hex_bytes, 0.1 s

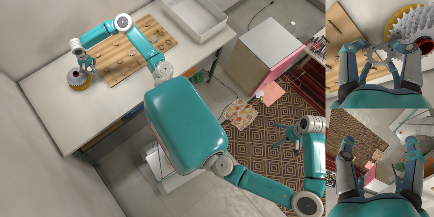R 552 1050 268, 0 100 0, -49 0 87, 126, tips 0 -73 123, 72 0 123, 0 72 123, -72 0 123. L -473 1233 768, 1 100 0, -60 1 -80, 63, tips 0 38 123, 38 0 123, 0 -38 123, -39 0 123. Base. Camera 1332, -1 93 37, 100 1 0

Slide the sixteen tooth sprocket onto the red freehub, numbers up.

80080080080080080000080080080080080080080080080080080080078A8DE7CE8008008009DC800800800800800800800800800800800800800800800
